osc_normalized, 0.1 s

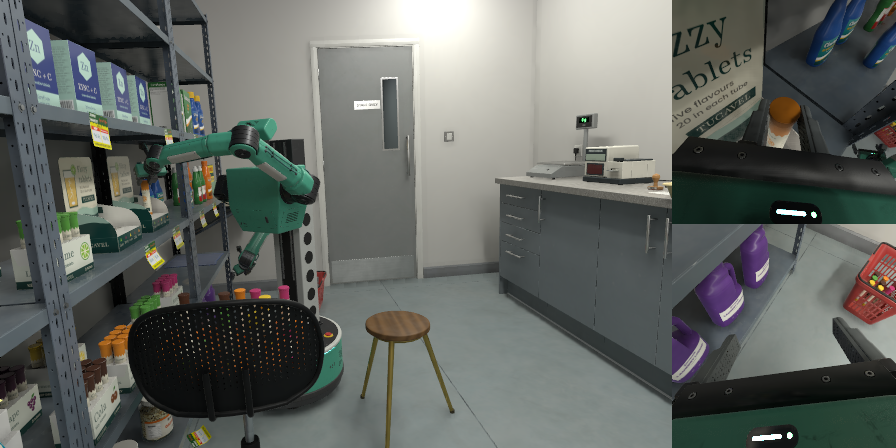R -68 -346 532, -43 -70 -57, -90 32 29, 110. L 489 -273 1083, -21 -85 -48, -97 24 0, 33. Base. Camera 1530 1391 1170, -81 -56 -17, -56 83 -5

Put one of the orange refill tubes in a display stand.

[0.000, 0.000, 0.000, 0.000, 0.000, 0.000, -1.00, 0.001, 0.000, -0.013, 0.000, 0.000, 0.000, 0.47, 0.000, 0.000, 0.000]
